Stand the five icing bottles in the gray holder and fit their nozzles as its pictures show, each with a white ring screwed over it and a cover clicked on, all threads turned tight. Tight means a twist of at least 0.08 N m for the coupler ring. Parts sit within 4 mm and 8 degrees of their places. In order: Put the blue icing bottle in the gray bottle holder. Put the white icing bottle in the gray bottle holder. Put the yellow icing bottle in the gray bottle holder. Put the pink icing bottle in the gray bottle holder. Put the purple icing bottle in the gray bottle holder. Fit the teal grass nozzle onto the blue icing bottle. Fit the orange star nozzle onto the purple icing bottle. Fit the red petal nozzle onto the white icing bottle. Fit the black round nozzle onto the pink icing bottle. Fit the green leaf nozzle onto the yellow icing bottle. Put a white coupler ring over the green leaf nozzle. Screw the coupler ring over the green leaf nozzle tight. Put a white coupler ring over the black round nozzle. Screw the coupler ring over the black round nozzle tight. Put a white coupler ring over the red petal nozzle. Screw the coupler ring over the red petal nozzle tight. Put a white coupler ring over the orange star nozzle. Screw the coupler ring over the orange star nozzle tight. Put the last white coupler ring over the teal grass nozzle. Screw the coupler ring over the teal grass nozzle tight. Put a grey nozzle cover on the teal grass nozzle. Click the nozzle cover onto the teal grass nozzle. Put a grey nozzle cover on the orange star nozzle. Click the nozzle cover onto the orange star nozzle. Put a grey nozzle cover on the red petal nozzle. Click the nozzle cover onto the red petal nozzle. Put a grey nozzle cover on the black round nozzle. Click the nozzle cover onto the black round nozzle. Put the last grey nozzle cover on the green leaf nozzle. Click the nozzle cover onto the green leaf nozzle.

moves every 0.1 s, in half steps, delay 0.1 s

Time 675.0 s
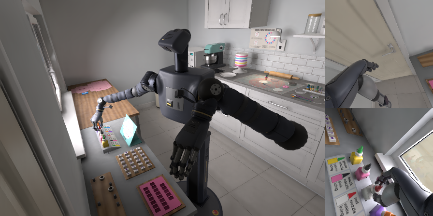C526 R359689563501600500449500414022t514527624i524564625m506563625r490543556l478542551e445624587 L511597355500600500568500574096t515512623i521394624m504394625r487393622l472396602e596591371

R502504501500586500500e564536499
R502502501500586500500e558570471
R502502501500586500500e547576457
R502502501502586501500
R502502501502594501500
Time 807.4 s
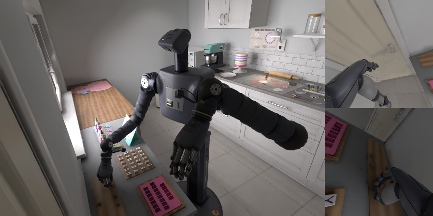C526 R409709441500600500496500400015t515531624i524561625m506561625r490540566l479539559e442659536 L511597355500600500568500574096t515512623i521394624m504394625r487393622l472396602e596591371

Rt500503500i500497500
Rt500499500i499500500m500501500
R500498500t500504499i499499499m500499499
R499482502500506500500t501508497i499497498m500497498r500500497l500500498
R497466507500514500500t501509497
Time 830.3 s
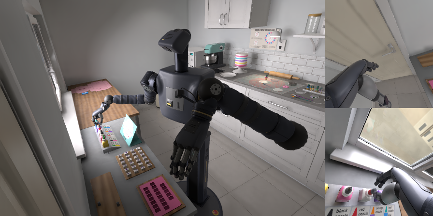C526 R360677562493600499401493491015t515532624i524562626m507562626r490541558l478540553e465639583 L511597356500600500568500574096t515512623i521394624m504394625r487393622l472396602e596591371

R499500502t500505500i500494500m499494500r500500505l501499505
R499500502500502500500r500499504
R497500501t500505500i500493500m500494500
Rt500505500i500493500m500494500
R500500500500498500500t500504500i500494500m500494500
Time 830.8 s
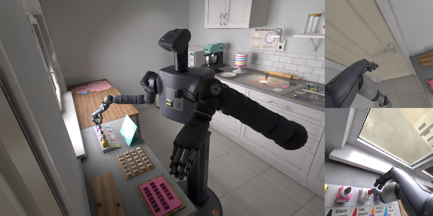C526 R360677563493600499401493492005t515536624i524557626m506557626r490540566l479539560e465639582 L511597356500600500568500574096t515512623i521394624m504394625r487393622l472396602e596591371

R500502500t500505500
Rt500501500i499497499m500498499
R500504500t501506498i499496498m500496498r500500499l500500499
R500508500t501510496i498495497m500494497r500500497l500500498
R500516500t502518493i498492496m499491496l501500497
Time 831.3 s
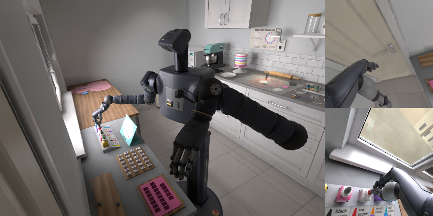C526 R360678563493600499401493491000t515541625i524550626m506551625r490540566l479539559e465639583 L511597356500600500568500574096t515512623i521394624m504394625r487393622l472396602e596591371

R500522500t501515494i498493497m499493496r500500497
R500534500t502516494i498492497m499493496r500500497l501501497
R499538502t501510497i498492498m500495498
R501536503t501504499i499494499m500497499r500500497l500500498
Rr500501498l500501498
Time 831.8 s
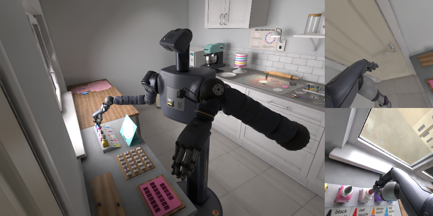C526 R360679563492600500401492491000t515545623i524550625m506550624r490540561l479540556e465640582 L512597355500600500568500574096t515512623i521394624m504394625r487393622l472396602e596591371

R500536500r500501499l500500499
R500530500r500501501l500500501
R499516502
R497506501
R497496501
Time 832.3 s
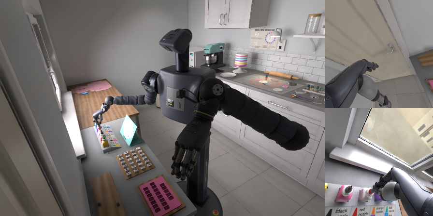C526 R360679563492600500401492491000t515545623i525548625m506550625r490541560l479540555e465640582 L512597355500600500568500574096t515512623i521394624m504394625r487393622l472396602e596591371

R500492500t501504499i498499499m500498499r500500501
hold
Rl500500501
R500498500t501508497i499498499m500497498
Rt502509497i499497499m500496498r500500499l500500499
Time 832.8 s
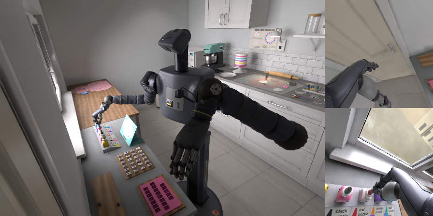C526 R360678563493600499401493491000t515542624i523548625m506550625r490541561l478540555e465640582 L511597356500600500567500574096t515512623i521394624m504394625r487393622l472396602e596591371

Rt502511496i499496498r500501498l501501498
Rt502512496m499495497
Ri499498499m499494497r500500498l500500498
R503500499t501508497m499497498r500500499l500500499
R504500500t501498499i501506501m500505500r500500502l500500502
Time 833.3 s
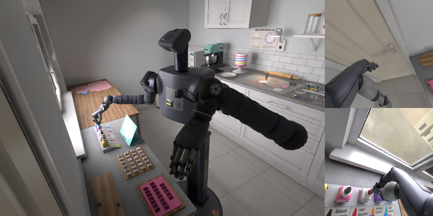C526 R360678563493600499401493491000t514544624i523548625m506549625r490542559l479540553e465639582 L511597356500600500568500574096t515512623i521394624m504394625r487393622l472396602e596591371

Rt500489500i502512501m500513501r500499505l500499502
R502504501t500486500i502514501m500514501r500499504l500499506
R502506501t500488501i501512500
R500508500m500504500r500500502
R500514500
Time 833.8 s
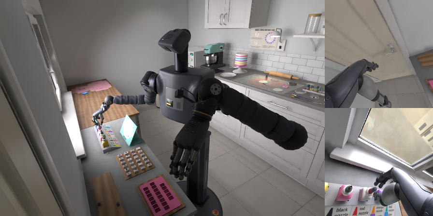C526 R361678563493600499401493491018t514530624i525562626m505564626r490541563l478539559e465640582 L511597356500600500568500574096t515512623i521394624m504394625r487393622l472396602e596591371

R500520500t501500500i499501499m501500500r500500502
R500516500t501501500i499500499m501499500
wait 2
R500500500m500499500
Rt500504500i500496500m500495500
R500500500500502500500m500495500
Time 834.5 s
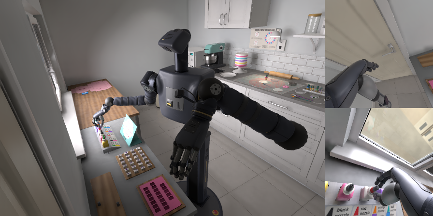C526 R361682563493600499401493491018t515530624i524563625m506563625r490540566l478539560e466641582 L511597356500600500568500574096t515512623i521394624m504394625r487393622l472396602e596591371

Rt500504500i500496500m500495500
R500500500500498500500t500504500i500495500m500497500
R500498500
R500496500t500501500i500499500m500498499
R500492500t501506498i499499499m500496498r500500499l501500498
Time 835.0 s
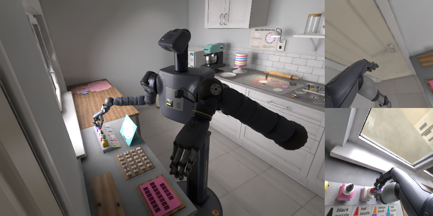C526 R360682563493600499401493491008t515534624i524558626m506558626r490540566l478539560e466641582 L511597356500600500568500574096t515512623i521394624m504394625r487393622l472396602e596591371

R500486500t501510496i499497498m499495497r500500497
Rt501510496i499496498l501500497
Rt500510497i499494498m499494498r500500497
Rr500500497l500500498
Rl500500498
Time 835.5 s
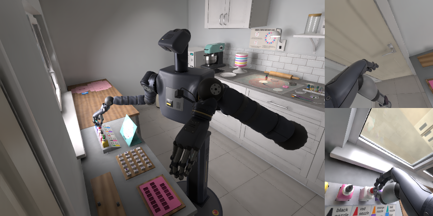C526 R360680563493600499401493490005t515536624i524558625m506556625r490540562l479540556e466640582 L511597356500600500568500574096t515512623i521394624m504394625r487393622l472396602e596591371

Rr500500497l500500498
Rt500507498i499497499m500497499
R500506500500502500500t500503499i500499499m500499499r500500501l500500501
R500512500t500499500i500501500m500501500
R501510498t500498500i500502500m500502500
R501500498500498500500t500497500i500503500m500503500
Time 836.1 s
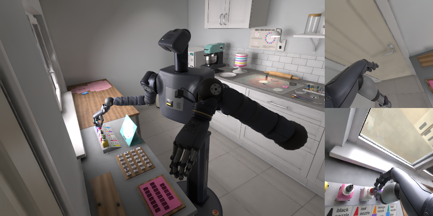C526 R360681563494600499401493491007t515535624i524558625m506556625r491540561l479540555e466641581 L511597356500600500568500574096t515512623i521394624m504394625r487393622l472396602e596591371

R500484500500492500500t500496500i500504500m500504500
R501466498502488501500t500491500i500509500m500512500r500500502l500500502
R505456485502482501500
R511458465501478498500
R516472437501476498500m501502500r500500502l500500502e490482513
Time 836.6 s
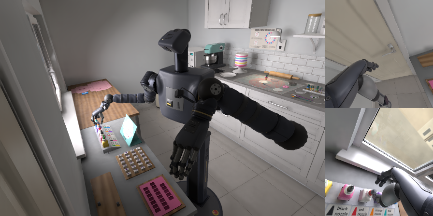C526 R361674560493600499402493480027t515526624i524568625m506568625r491540563l478540557e465638584 L511597356500600500568500574096t515512623i521394624m504394625r487393622l472396602e596591371

R523490412501476498500
R526500400503476499500r499500502
R528504396503476499500
R528506396501476498500r500500501
R528508396499476497500r500500501
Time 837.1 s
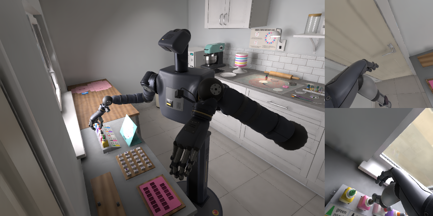C526 R368673535495600500409495458029t515525624i524569625m507569625r490540565l478540559e462636585 L511597356500600500568500574096t515512623i521394624m504394625r487393622l472396602e596591371

R528508396501476498500
R528510396501476498500
R528514396500476500500
R527516398498476499500
R529518399499476497500
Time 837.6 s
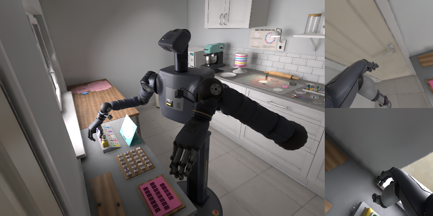C526 R376676506496600500421497438029t515525624i524569625m507569625r490540566l478540559e452639579 L511597356500600500568500574096t515512623i521394624m504394625r487393622l472396602e596591371

R527518398501476498500
R527520398500476500500
R527520398500474500500
R527518398499474497500
R527518398499476497500
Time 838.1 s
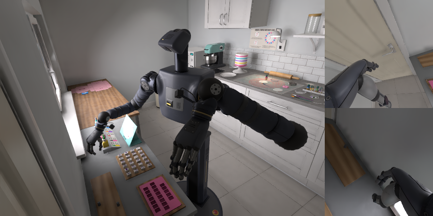C526 R383681480497600501437498423029t515525624i524569625m507569625r490540566l478540559e440643567 L511597356500600500568500574096t515512623i521394624m504394625r487393622l472396602e596591371

R529520399498476499500
R529520399500476500500
R527518398500476500500
R528518396499476497500
R529520397499476497500
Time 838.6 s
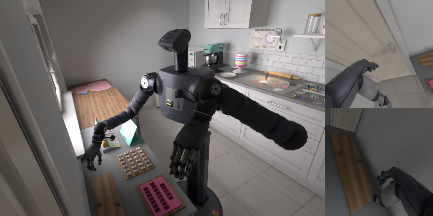C526 R391687449498600501458500409029t515525624i524569625m507569625r490540566l478540559e431650547 L511597356500600500568500574096t515512623i521394624m504394625r487393622l472396602e596591371

R529520399498476499500
R527518398498476499500
R526518400500476500500
R525522408500476500500
R522526420498478499500
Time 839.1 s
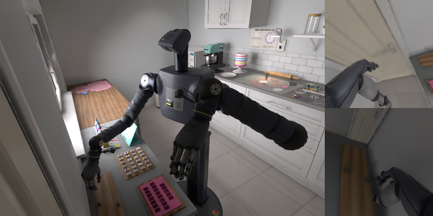C526 R399692421499600501481501402029t515525624i524569625m507569625r490540566l478540559e428653521 L511597356500600500568500574096t515512623i521394624m504394625r487393622l472396602e596591371

R515526445498482499500
R508524471498486499500
R503516488
hold
R499500502500500500500
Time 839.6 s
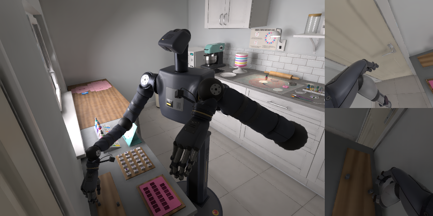C526 R402698410500600500494500400029t515525624i524569625m507569625r490540566l478540559e428651508 L511597356500600500568500574096t515512623i521394624m504394625r487393622l472396602e596591371

hold
R500502500t500503500i500497500m500496500
R500518500t500504500m500495500
R499536502i500497500m500495500
R499542502t500503500i500496500m500495500
R500538500t500503500m500495500
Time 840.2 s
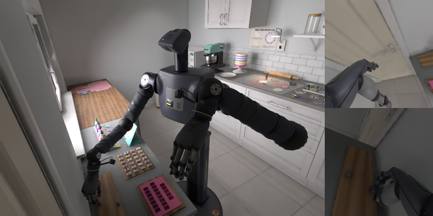C526 R401703410500600500494500400021t515528624i524566625m507564625r490540566l478540559e429652508 L511597356500600500568500574096t515512623i521394624m504394625r487393622l472396602e596591371

R503528499t500503500i500496500m500495500
R502518501t500503500i500496500m500495500
Rt500503500i500496500m500496500
Rt500503501i500496501
Rt500503500i500496500
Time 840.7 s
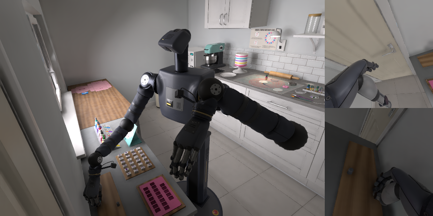C526 R402709410500600500494500400011t515532624i524560625m507557625r490540566l478540559e431653507 L511597356500600500568500574096t515512623i521394624m504394625r487393622l472396602e596591371

Rt500504500
Rt500503499m500498499
R500498500500502500500t500507498i499497499m499496498r500500498l501500499
R499482502500508500500t501511496i499495498m499494497r500500497l501500497
R499466508500516500500
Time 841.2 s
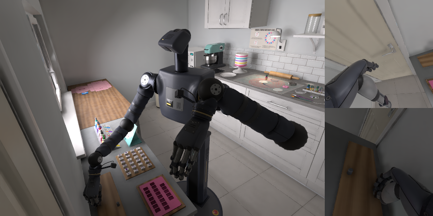C526 R402708410500600500492500400007t515535624i524558626m506556625r490540565l479540559e431653507 L511597355500600500568500574096t515512623i521394624m504394625r487393622l472396602e596591371

R492456534500526500500t500507498m500496499r500500497e510512537
R486454562500532500500r500500497l500500498
R480460585500534500500l500500498
R477468599500534500500t500508498m500495498r500500497l501501498
R475474603500534500500t500510497i499495499r500501497l501501498
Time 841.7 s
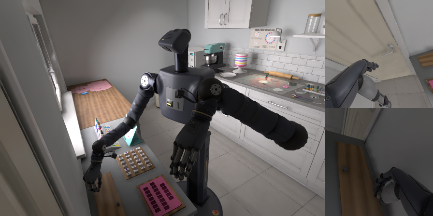C526 R398697425500600500466500406006t515535624i524557625m506555625r490540561l479540555e433656520 L511597356500600500568500574096t515512623i521394624m504394625r487393622l472396602e596591371

R475474603501534498500l500501498
R476474601503534499500i499495498r500501498l500500498
R476476601502534501500r500501498l500500498
R475476603500534500500l500501498
R475474603501534498500
